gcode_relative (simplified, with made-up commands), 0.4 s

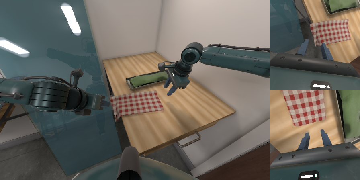R 505 -184 897, 18 16 -97, 97 14 21, 39. L 405 125 919, 56 -26 -79, -27 -96 12, 44. Base. Head -2 42. Camera 113 -3 1250, 74 -3 -67, -4 -100 0

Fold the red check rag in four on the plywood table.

T2 G91 G1 X-0.9 Y-0.7 Z-4.9 A5.6 B-0.7 C-9.7 S41.3
